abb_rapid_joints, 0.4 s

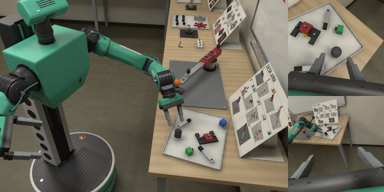R joints 4 59 50 126 -68 89 -3, 404 -416 348, 62 65 -44, 67 -73 -12, 110. L joints 55 31 -49 104 -128 83 20, 670 102 96, 47 -32 -82, -57 -82 0, 56. Torso joints 547. Base. Camera 930 -721 938, -36 69 -63, 88 47 1
T_ROB_R: MoveAbsJ [4.4,59.5,50.4,126.2,-68.5,88.9,-3.4], vmax, fine, tool0;
T_ROB_R: g_MoveTo 110.0;
T_ROB_L: MoveAbsJ [55.5,30.8,-49.1,103.8,-128.2,82.6,19.7], vmax, fine, tool0;
T_ROB_L: g_MoveTo 55.5;
Set_torso [547.3];
Set_base [0.0,0.0,0.0];

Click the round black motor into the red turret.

T_ROB_R: MoveAbsJ [4.4,59.5,50.3,126.2,-68.5,88.9,-3.4], vmax, fine, tool0;
T_ROB_L: MoveAbsJ [55.2,30.0,-49.7,102.2,-128.9,81.6,19.2], vmax, fine, tool0;
Set_base [0.0,-0.1,0.0];
